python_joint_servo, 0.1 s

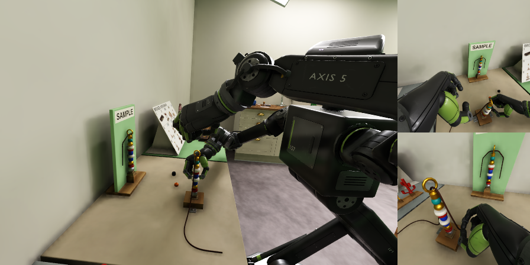R joints 46 37 -54 122 37 -65 85, 464 -13 58, 2 64 -76, 100 -3 0, 0, tips 18 38 107, 21 50 108, 6 45 63, -10 43 56, -22 42 51. L joints 135 57 -115 113 103 -46 66, 475 129 276, -2 -57 -82, -100 4 0, 17, tips 17 -25 107, 17 -70 107, 6 -44 74, -10 -40 66, -21 -39 59. Torso joints 296. Base. Camera 494 584 408, -5 -96 -26, -100 4 6
right.servo_j([0.800, 0.650, -0.942, 2.133, 0.641, -1.139, 1.490])
right.gripper.move(0.000)
right.move_thumb(0.018, 0.038, 0.107)
right.move_index(0.021, 0.050, 0.108)
right.move_middle(0.006, 0.045, 0.063)
right.move_ring(-0.010, 0.043, 0.056)
right.move_little(-0.022, 0.042, 0.051)
left.servo_j([2.349, 0.994, -2.006, 1.976, 1.805, -0.798, 1.155])
left.gripper.move(0.017)
left.move_thumb(0.017, -0.025, 0.107)
left.move_index(0.017, -0.070, 0.107)
left.move_middle(0.006, -0.044, 0.074)
left.move_ring(-0.010, -0.040, 0.066)
left.move_little(-0.021, -0.039, 0.059)
torso.move(0.296)
base.move(0.000, 0.000, 0.000)

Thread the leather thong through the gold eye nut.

right.servo_j([0.725, 0.721, -0.933, 2.121, 0.640, -1.032, 1.454])
right.gripper.move(0.001)
right.move_thumb(0.018, 0.045, 0.103)
right.move_index(0.021, 0.044, 0.104)
right.move_ring(-0.011, 0.043, 0.056)
right.move_little(-0.021, 0.041, 0.052)
left.servo_j([2.360, 1.008, -1.978, 1.941, 1.856, -0.846, 1.099])
left.move_thumb(0.017, -0.024, 0.107)
left.move_ring(-0.010, -0.041, 0.066)
